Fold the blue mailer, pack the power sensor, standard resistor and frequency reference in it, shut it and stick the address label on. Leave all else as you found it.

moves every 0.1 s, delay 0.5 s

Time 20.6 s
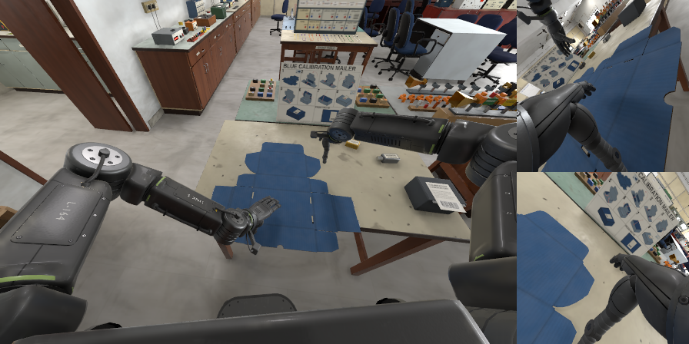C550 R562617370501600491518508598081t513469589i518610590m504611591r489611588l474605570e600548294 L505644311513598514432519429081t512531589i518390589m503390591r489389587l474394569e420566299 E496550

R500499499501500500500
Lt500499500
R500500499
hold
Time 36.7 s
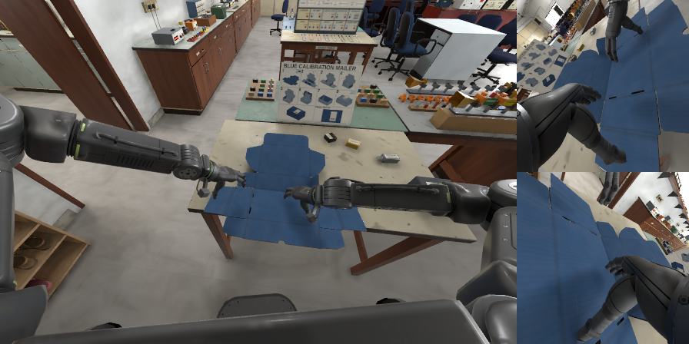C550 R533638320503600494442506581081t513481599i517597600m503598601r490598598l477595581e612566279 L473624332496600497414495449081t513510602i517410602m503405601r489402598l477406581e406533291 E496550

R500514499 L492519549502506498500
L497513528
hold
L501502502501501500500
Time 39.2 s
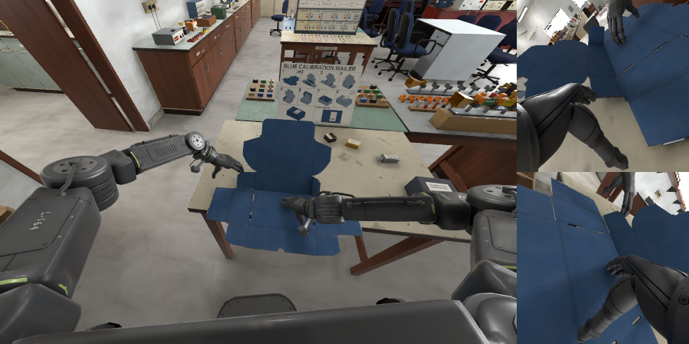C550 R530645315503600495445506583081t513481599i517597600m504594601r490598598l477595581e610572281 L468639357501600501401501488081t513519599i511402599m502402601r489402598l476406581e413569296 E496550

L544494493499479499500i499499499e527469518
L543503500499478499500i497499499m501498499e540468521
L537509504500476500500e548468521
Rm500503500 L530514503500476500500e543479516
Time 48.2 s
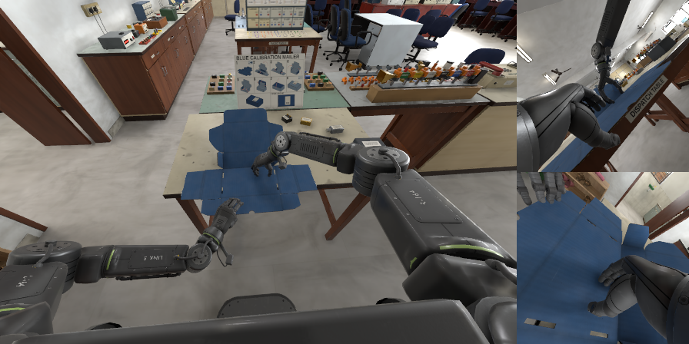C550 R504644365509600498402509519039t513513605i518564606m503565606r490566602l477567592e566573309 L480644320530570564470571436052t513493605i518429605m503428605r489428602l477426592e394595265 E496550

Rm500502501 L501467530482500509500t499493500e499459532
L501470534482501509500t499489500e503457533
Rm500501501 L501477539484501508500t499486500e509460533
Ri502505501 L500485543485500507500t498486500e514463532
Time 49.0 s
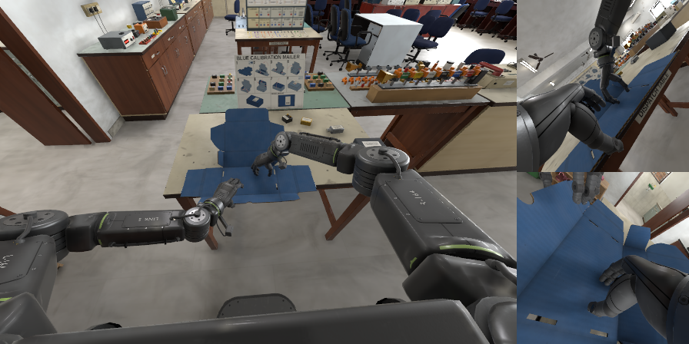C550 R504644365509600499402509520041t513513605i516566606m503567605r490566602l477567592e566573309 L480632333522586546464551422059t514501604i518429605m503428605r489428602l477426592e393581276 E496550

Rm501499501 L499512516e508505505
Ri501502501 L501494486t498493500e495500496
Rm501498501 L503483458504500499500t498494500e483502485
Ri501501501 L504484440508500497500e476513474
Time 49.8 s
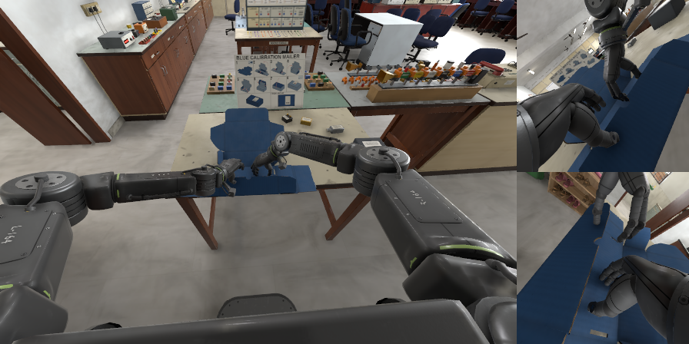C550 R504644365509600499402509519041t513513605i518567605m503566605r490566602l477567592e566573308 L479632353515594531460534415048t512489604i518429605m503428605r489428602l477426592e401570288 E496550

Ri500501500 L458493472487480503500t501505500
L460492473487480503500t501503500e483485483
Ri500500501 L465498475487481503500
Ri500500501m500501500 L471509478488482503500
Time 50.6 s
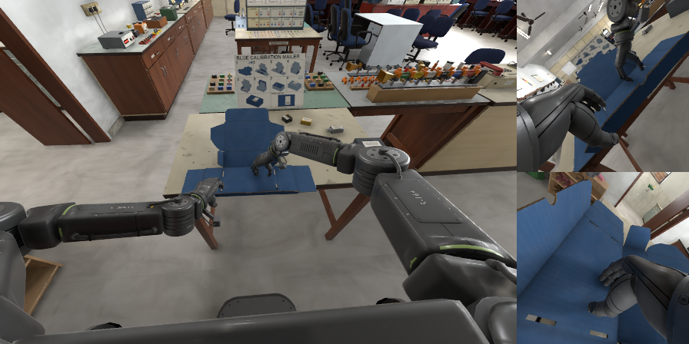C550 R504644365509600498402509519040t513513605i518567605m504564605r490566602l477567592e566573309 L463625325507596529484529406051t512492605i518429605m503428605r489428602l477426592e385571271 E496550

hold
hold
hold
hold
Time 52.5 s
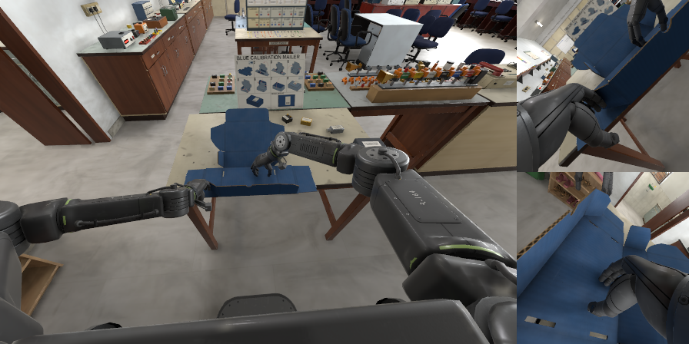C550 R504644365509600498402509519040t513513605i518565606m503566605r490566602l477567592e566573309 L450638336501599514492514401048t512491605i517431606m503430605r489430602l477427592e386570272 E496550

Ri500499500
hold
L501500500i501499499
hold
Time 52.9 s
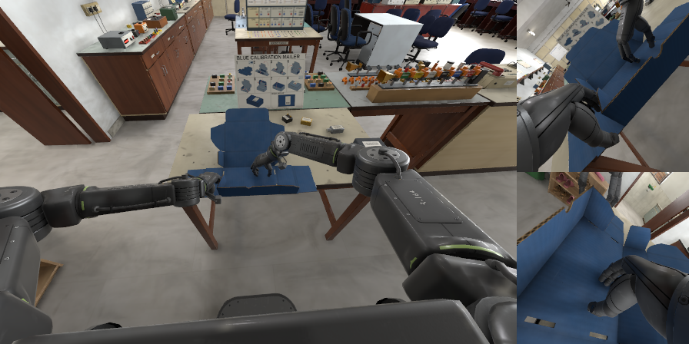C550 R504644365509600498402509519040t513513605i518565606m503566605r490566602l477567592e566573308 L461635339502599514485514402048t512491605i517431606m503430605r489430602l477427592e391570279 E496550

hold
Li501499500
L502500500
hold
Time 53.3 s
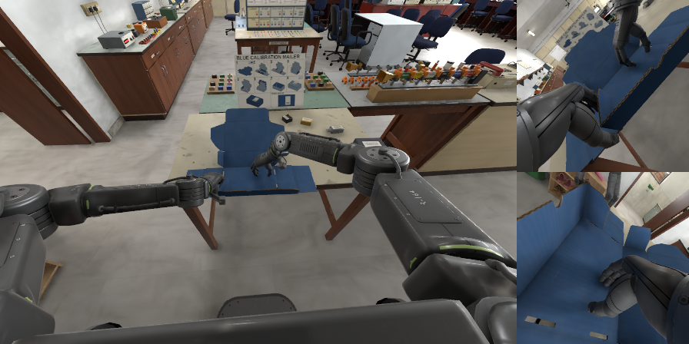C550 R504644365509600498402509519039t513513605i518565605m503565605r490566602l477567592e566573308 L462635338502599514485514402049t512491605i517430606m503430605r489430602l477427592e392570280 E496550

hold
Li500500501
hold
L503500500499500500500t500495500i500506501m500506500r500506500l500505500
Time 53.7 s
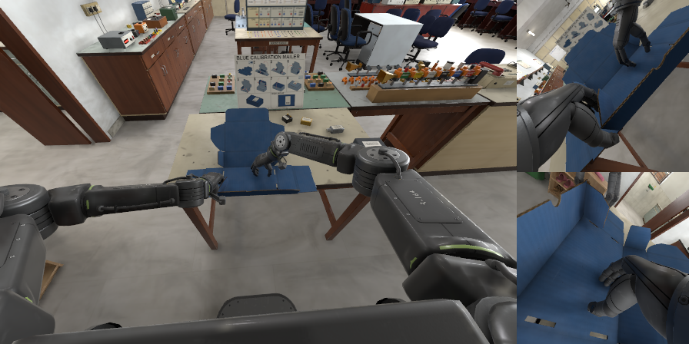C550 R504644365509600498402509519039t513513605i518565605m503565605r490566602l477567592e566573308 L462635338502599514485514402049t512491605i518430605m503430605r489430602l477427592e392570280 E496550

L506500500498499500500t500489500i500512500m500511500r500511500l500510500
L509500500497498501500t500488500m500512500r500512500l500511500
L511500500496498501500t500496500i500509500
L512500500495498501500t501490498i500505499m500500499r500502500
L511500500495498501500t503477493i500511497m500501498
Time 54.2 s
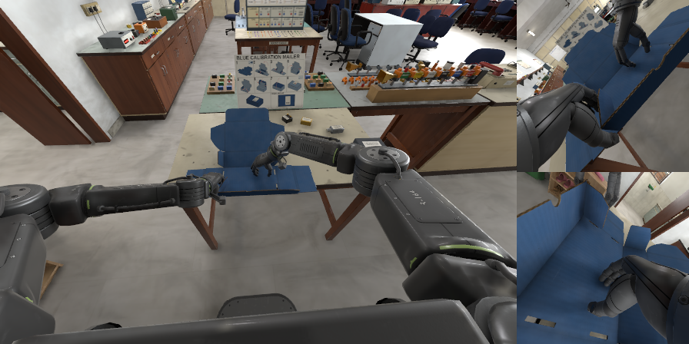C550 R504644365509600498402509519039t513513605i518565605m503565605r490566602l477567592e566573308 L463635338502599514485514402049t512491605i518430606m503430605r489430602l477427592e392570280 E496550

L510501500495498500500t504467487i500514494m500504497
Ri501498501 L509501499495498500500t504473489i499513495
L509501499496498501500t503478490i499517494m500510498r500503500l500504500
L509501498496498501500t502486494i499516495r500508500l500508500
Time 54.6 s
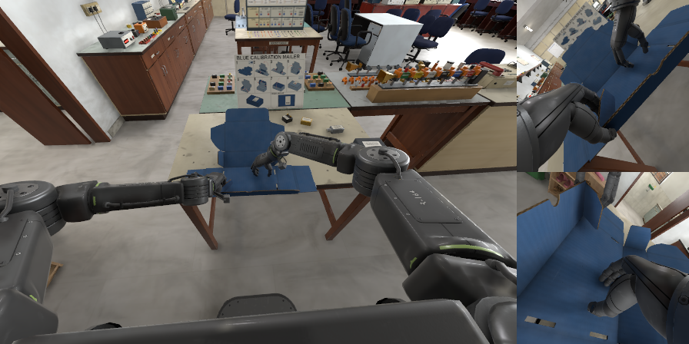C550 R504644365509600498402509519039t513513605i518565605m503565605r490566602l477567592e566573308 L465635338501599510487510401030t512484605i518440606m503442605r489442602l477439592e395570282 E496550

Rm500501500 L508501499496498501500i500517494m500507499
Ri500502500 Lt503487495i500514496m500504500r500508500l500507500
Lt503491498i501510498m500502501l500505500
Ri500505501 Lt502497500i501506499m500499501
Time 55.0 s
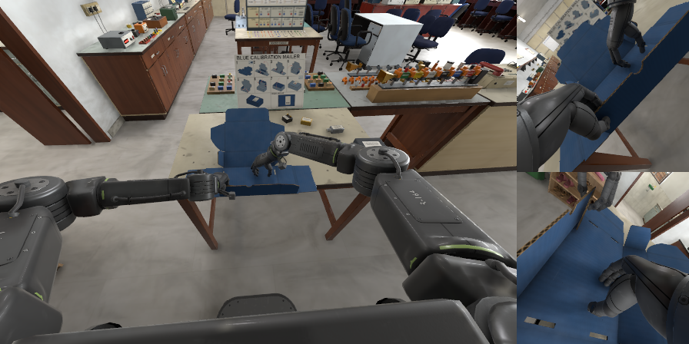C550 R504644365509600498402509519039t513513605i518564605m503565605r490566602l477567592e566573308 L468635338501600504489504401005t513464599i517448603m503445602r489441602l477439592e398570285 E496550

Ri500505501 L503502499t502501501i501504499m500498501
Ri500506501m501501501 Lt501503501i500502499m500497501
Ri500507501 Lt500503501i501500500m500497501
Ri500507501 Li500501500m500499501r500502500l500501500
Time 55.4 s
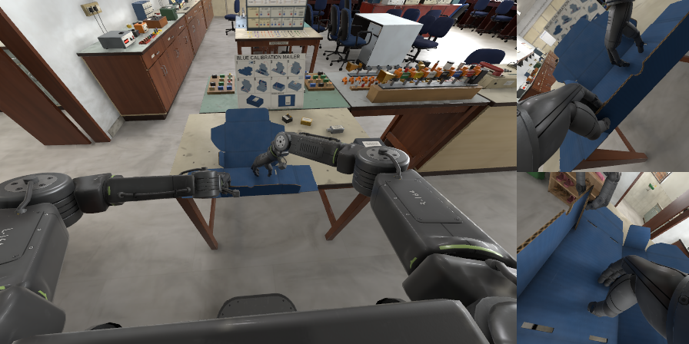C550 R504644365509600498402510519037t513513605i518561605m503565605r490566602l477567592e566573309 L470635338500600501491501400002t512465601i516450604m503452602r489450602l477448592e400570287 E496550

Ri500507501 Li500500501l500502500
Ri500508501m500500501 Lt501500500i500500501m500500501
Li500499501
Ri500508501 Lt500501500
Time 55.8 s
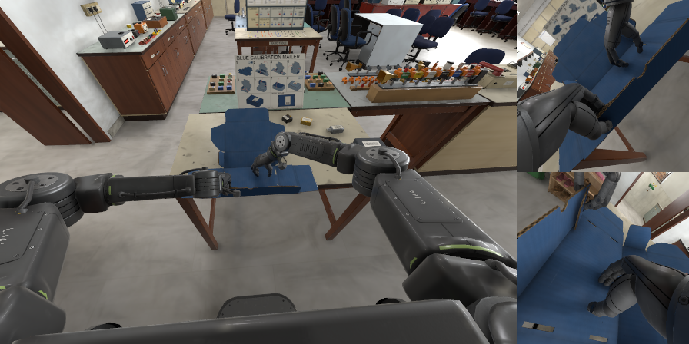C550 R504644365509600498402510519038t513513605i518562605m503565605r490566602l477567592e566573309 L470635337500600500491500400007t512471603i517451604m503450604r489452602l477451592e400570287 E496550

Ri500509501
Rm500500502 L500493501
Ri499510501 L499477501t500499500e496486501
L496465502501500500500t500499500i500499500m500499500r500499500l500499500e493479500
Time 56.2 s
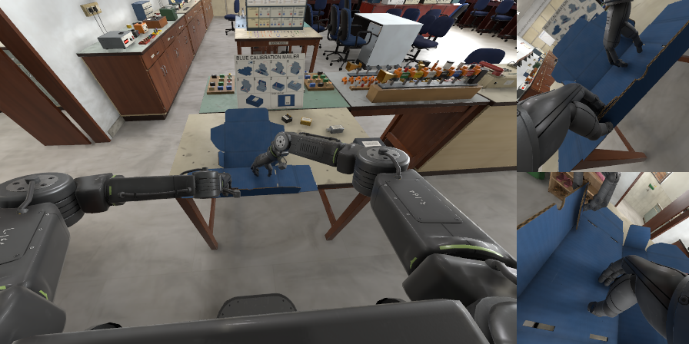C550 R504644365509600498402510519039t513513605i518563605m504566605r490566602l477567592e566573308 L470635337500600500491500400011t512473604i517450605m503449605r489453602l477452592e400570287 E496550

Ri499510501 L491462501504499500500t500500499i500499500m500498500r500498500l500498500e488480495
Ri500510501 L481473500509498500500i500498500m500497500r500497500l500497500e481489486
Rm500499501 L468490498515497500500t500502500i500496500m500495500r500495500l500495500e473501474
Ri500510500 L457504495520496499500t500509501i500490500m500490500r500487500l500489500e467509463
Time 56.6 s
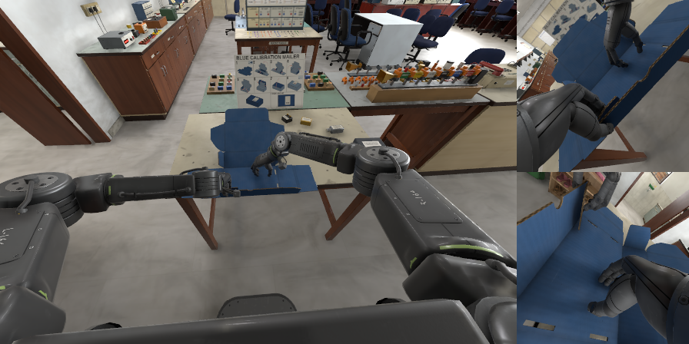C550 R504644365509600498402509519039t513513605i518563605m503566605r490566602l477567592e566573308 L470634337500600500491500400014t512475604i517449605m503449605r489454602l477452592e400570287 E496550

L450512493523496499500t500514501i500485500m500486500r500483500l499484500e467514456
L448514492525495499500t501513500i500486500m500487500l499485500e468515452
L448514491526495500500r500489500l500487499e472515451
Ri500510500 L448514490526495500500m500496500r500493500e477513453
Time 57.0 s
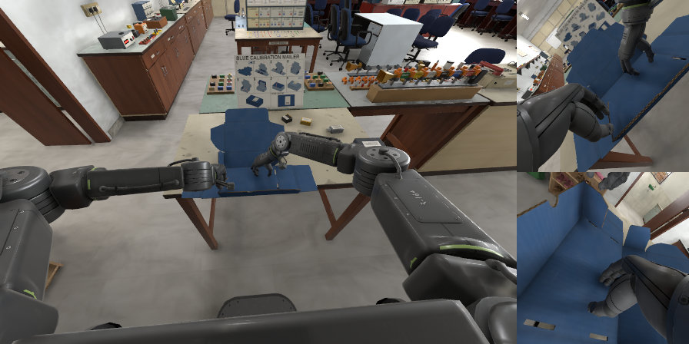C550 R504644365509600498402509519040t513513605i517564606m503566606r490566602l477567592e566573309 L465623338500600507493507401016t512476604i517448605m503447605r489451602l477450592e396564285 E496550

Rm500498501 L449514490525495500500t500502500i500498500e482511458
L454518492522496500500r500498500
L464524497517497500500
L474532503511498500500
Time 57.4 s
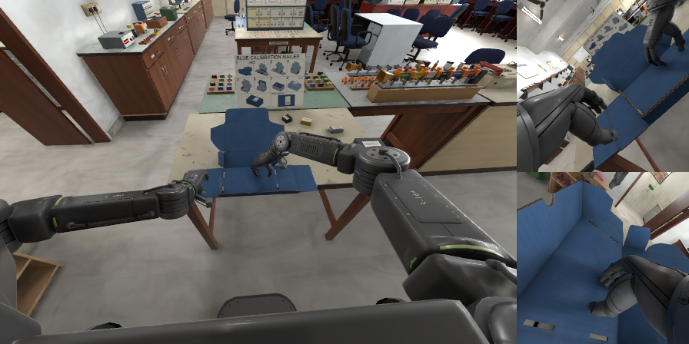C550 R504644365509600498402509519040t513513605i517565605m503566605r490566602l477567592e566573309 L449626337500594534498534406043t512488604i518433605m503432605r489435602l476434592e385568272 E496550

L483540508
Ri501508501 L490537509
L496524507
Rm500499500 L499510503
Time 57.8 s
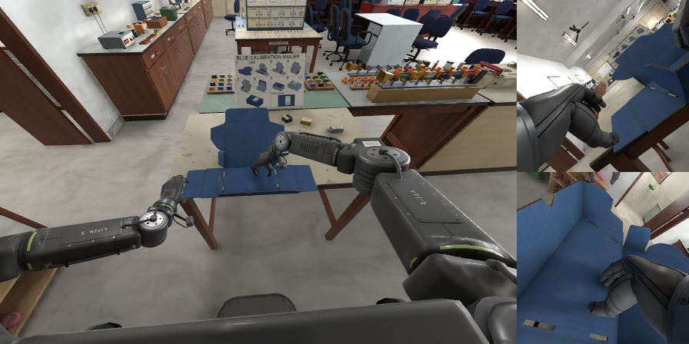C550 R504644365509600499402509519040t513513605i517566605m503566605r490566602l477567592e566573309 L433630335498582557503557418048t513491604i518430605m503430605r489430602l477428591e378572257 E496550

Ri501507500
hold
Ri501506500
Ri501505501 L501500501
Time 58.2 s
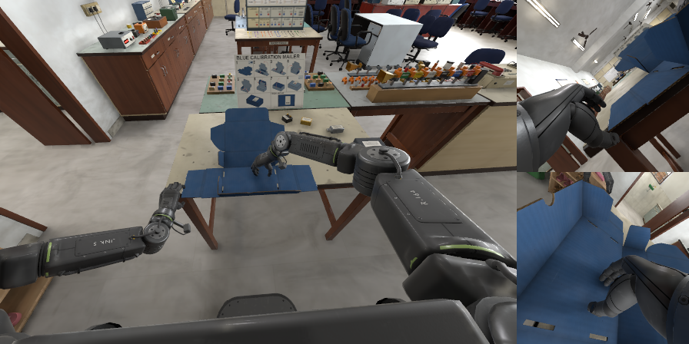C550 R504643365509600499402509519040t513513605i517566605m503565606r490566602l477567592e566573309 L426643337497576564504565424049t513491604i518430605m503430605r489429602l477428591e379578256 E496550

Ri501504501m500501500 L502500507
L502500513e505500510
Ri500503501 L503499519500499500500
L503498520
Ri500502500 L503486516500501500500
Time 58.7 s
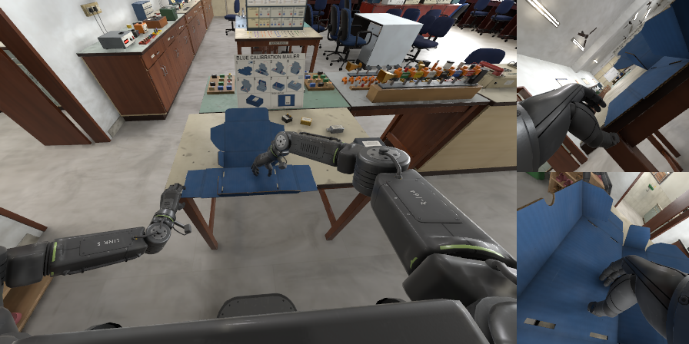C550 R504644365509600498402509519040t513513605i518568605m503564605r490566602l477567592e566573309 L425645337497577564504564424049t513491604i518430605m503430605r489429602l477428591e380579257 E496550

Ri500502500 L503471510499503500500
Ri500501500 L507456505498506500500
L514447503497507500500e487471494
L523445503495508500500e491472499
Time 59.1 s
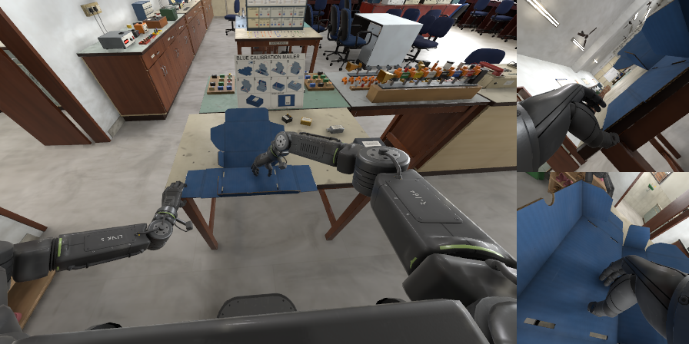C550 R504644365509600498402509519041t513513605i518568606m503565605r490566602l477567592e566573309 L426645341497577564504564424049t513491604i518430605m503430605r489429602l477428591e382580259 E496550

Ri500500501 L531447504494509501500e495474505
L538452504493509501500t500498500e500477512
Ri500499501 L545458505493509501500
L551465505493509501500t500497501
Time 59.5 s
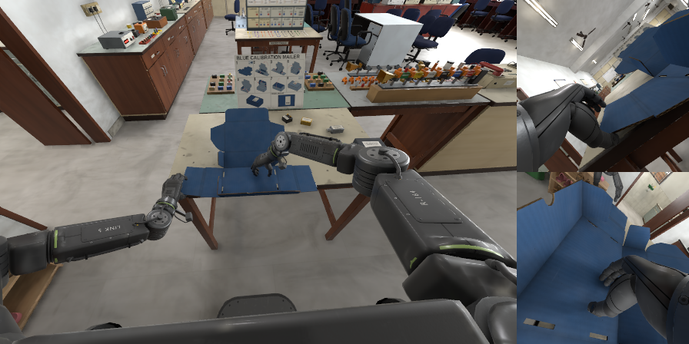C550 R504644365509600498402509519041t513513605i518567605m503565605r490566602l477567592e566573308 L427637345498577563503563423050t513493604i518430605m503430605r489429602l477428591e380576259 E496550

L555472505493509501500
Ri500499500 L556480504494507501500e521491537
L552487503t500497500e525497537
L531494495e514499520
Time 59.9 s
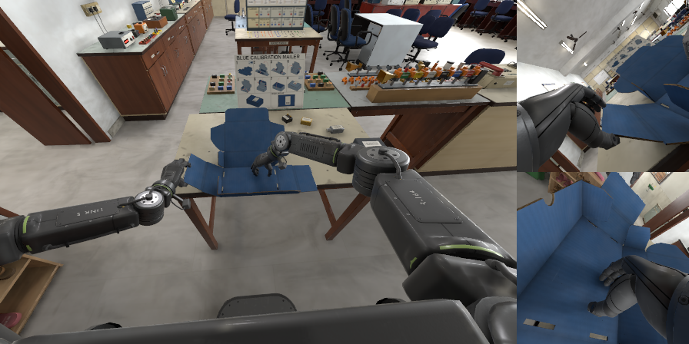C550 R504644365509600498402509519040t513513605i518567605m503565605r490566602l477567592e566573309 L436619346504581558495558419050t513493604i518430605m503430605r489429602l477428591e378567260 E496550

Ri500498501 L505498485t501498500e498500497
L485501478t502499500e484498479
L477502476t502500500
Ri500497500 L482502483t502501499
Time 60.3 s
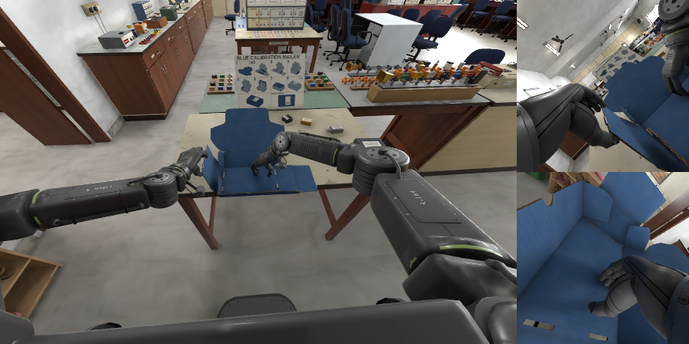C550 R504644365509600498402509519040t513513605i518566605m503565605r490566602l477567592e566573309 L454609348508586551486552416049t512491605i518430605m503430605r489429602l477428591e383563271 E496550

L491501491t500502499
hold
Ri501497500 Lt499502500
hold
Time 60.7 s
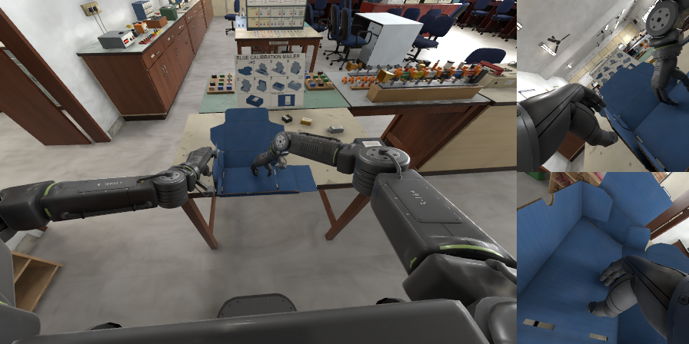C550 R504644364509600498402509519040t513513605i518567606m503565605r490566602l477567592e566573308 L459607344509586550484550415046t512489605i518430605m503430605r489429602l477428591e384562273 E496550

hold
Ri500496500 Le500503499
Le499514494
Le499525489
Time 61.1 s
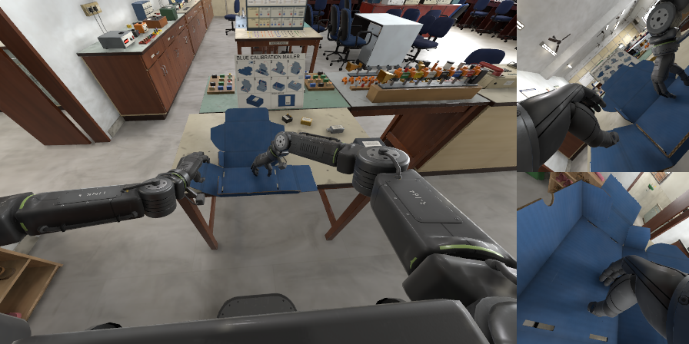C550 R504644365509600498402509519040t513513605i517566605m503565605r490566602l477567592e566573309 L455608339509586550484550415048t513491604i518430605m503430605r489429602l477428591e381562267 E496550

Ri500496501 Le500531487
Le501532486
Le503533486
Ri500495500 Le505533486
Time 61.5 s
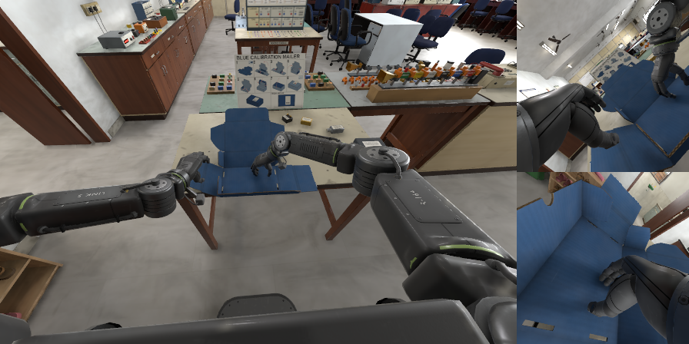C550 R504644365509600498402509519040t513513605i518566605m504565605r490566602l477567592e566573308 L455608339509586550484550415049t512492604i518430605m503430605r489429602l477428591e381562267 E496550

Le507534485
Le509535485
R504500498t500496500i501500500m500504500r500504500l500504500 L503501502499502501500t500495500i500504500m500504500r500504500l500504500e509531488
R505479497t500495500i501501500m500505500r500505500l500505500 L506504505496508503500t500492500i500503500m500502500r500505500e508515499
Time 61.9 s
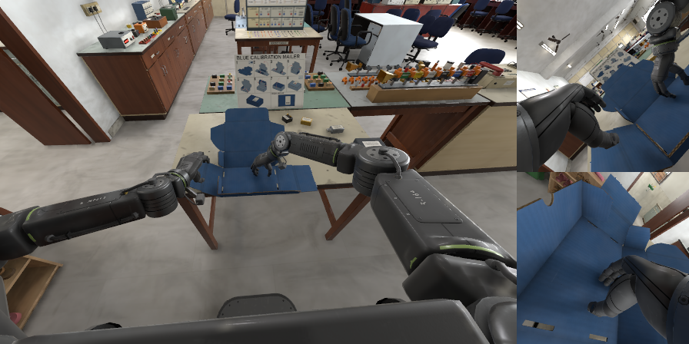C550 R504644365509600498402509519040t513513605i518566606m503565605r490566602l477567592e566573309 L455608339509587549484550415049t512492604i518430605m503430605r489429602l477428591e381571263 E496550

R505459495500501498500i501502500 L511507509493514506500t500499500i500501500m500501500r500501500l500502500
R506448492501504500500i500503500e523464503 L513508510491518508500t500498500i500501500m500501500r500502500l500501500
R508455487502508501500i499503500e529466498 L514508509491519508500t501486498i500509499m500505499
R514471483503514502500e535473492 L513508510491519508500t500499500i500501500m500501500
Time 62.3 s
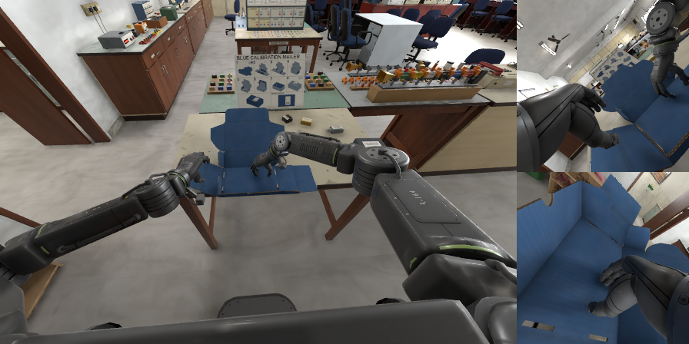C550 R504644365509600498402509519040t513513605i518566605m503565605r490566602l477567592e566573308 L455608339509587549484550415049t512492604i518430605m503430605r489430602l477428591e383582258 E496550

R518484479503519504500 L513508511491519508500t501488498i500507499m500504499
R521492477504521505500i500501500 L514508512490519508500t500507501i500497501m500500501
R521495475504522505500 L515508512490520508500i500498500
R520496474504522505500 L514508513490520508500
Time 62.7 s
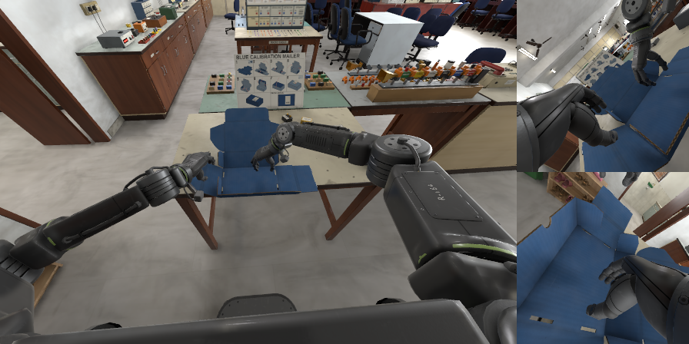C550 R505632362510599498403510522048t513509605i518568606m503570605r490571602l476572592e571566308 L458611342510591540467541415042t512487604i518433605m503432605r489433602l477432591e384585259 E496550

R519496473504523505500 L514508513490520508500
R518497473504523505500 L514508513490519508500
R518497473504523505500 L515508513491519508500
R517497473504522506500 L516508514491519508500
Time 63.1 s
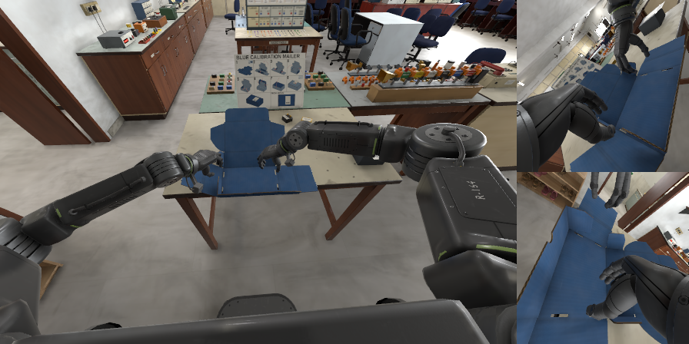C550 R511626356506600502410505543049t513508605i518569606m503570605r490571602l476572592e584557305 L462614345508596527445527421032t513481604i518437605m503436605r489434602l477432591e386580267 E496550

R517497473505522505500 L516509514491519508500
R516498472505523505500 L516509514491519508500
R516498472505523505500 L515511514491519508500
R515498472505523505500 L513516514492517507500
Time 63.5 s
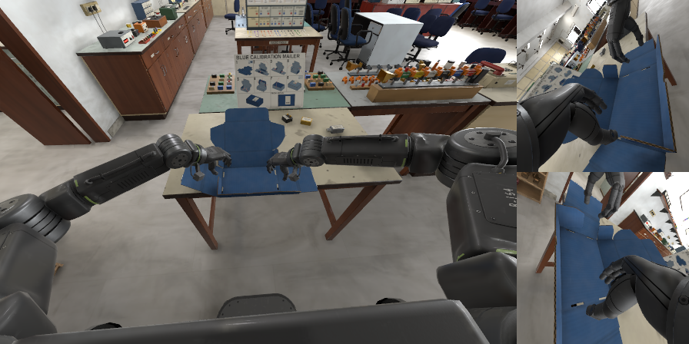C550 R518625347502600506424498565049t513508605i518570606m503570605r490571602l476572592e596554298 L467617350504599514426512434039t513486605i518435605m503435606r489434602l477432591e392576277 E496550

R514498472505522505500 L511526515494513505500
R513500472504522505500 L506539516496508503500
R512505474503521504500e503511493 L502546514
R512515479500519502500e499514496 L500545510500501501500
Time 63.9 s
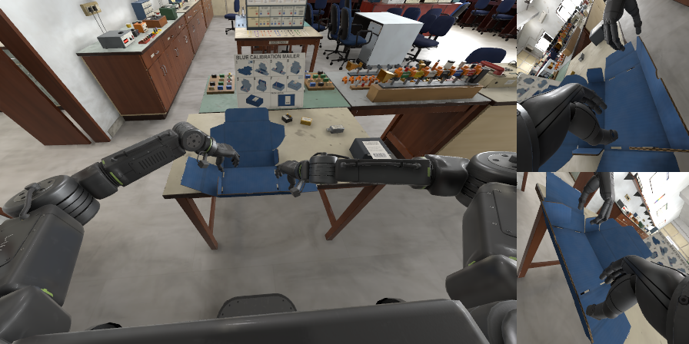C550 R523624338498599511445489583049t513508605i518570606m503570605r490571602l476572592e605560290 L472621355496600502412498452039t513487605i518435605m503435606r489434602l477432591e402574287 E496550

R513525484498517501500e497515498 L499538506
R514535488496515500500e496518498 L499530502
R513535491495512499500 L499522500
R509524495
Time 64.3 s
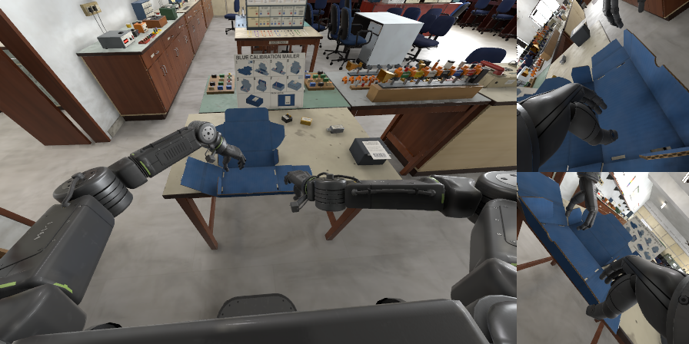C550 R528623329496598518470482594049t513508605i518570606m503570605r490571602l476572592e609566283 L475631360490599495406489466039t513487605i518435605m503435606r489434602l477432591e415576294 E496550

hold
R500503500 Lm500497501
Li500498501
Lm500496501
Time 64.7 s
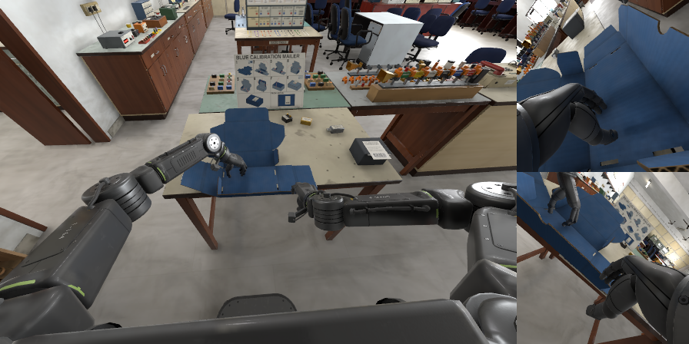C550 R533632324498599516490483598049t513508605i518570606m503570605r490571602l476572592e609571282 L475643363490599495406489467038t513487605i518435605m503436605r489434602l477432591e423582295 E496550

Li500497502
Lm500495501
R499499501 Li500496502m500495501
R499499503 Lm500496501
Li500495501
